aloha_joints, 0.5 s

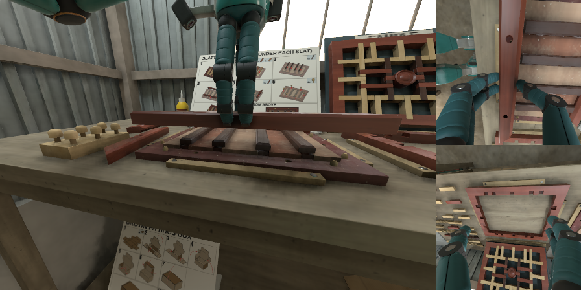R joints 125 117 -59 134 107 -102 -42, 371 -370 202, 29 -17 -94, 2 98 -17, 126, tips 0 -75 146, 12 74 147, -12 74 147. L joints 117 51 -63 121 -78 98 98, 386 46 81, -1 0 -100, 100 0 -1, 26, tips 0 22 145, 12 -22 146, -12 -22 146. Torso joints 350. Base. Head 14 17. Camera 181 23 96, 93 23 -30, 25 -97 0
[2.045, 0.883, -1.095, 2.112, -1.368, 1.711, 1.713, 0.21, 0.000, 0.022, 0.145, 0.012, -0.022, 0.146, -0.012, -0.022, 0.146, 2.182, 2.035, -1.031, 2.338, 1.874, -1.778, -0.737, 1.00, 0.000, -0.075, 0.146, 0.012, 0.074, 0.147, -0.012, 0.074, 0.147, 0.350, 0.000, 0.000, 0.000, 0.248, 0.300]

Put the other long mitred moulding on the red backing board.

[2.024, 0.879, -1.109, 2.124, -1.396, 1.697, 1.718, 0.09, 0.000, 0.001, 0.137, 0.012, -0.006, 0.141, -0.012, -0.007, 0.141, 2.182, 2.035, -1.031, 2.338, 1.874, -1.777, -0.737, 1.00, 0.000, -0.075, 0.146, 0.012, 0.074, 0.147, -0.012, 0.074, 0.147, 0.350, 0.000, 0.000, 0.000, 0.249, 0.300]
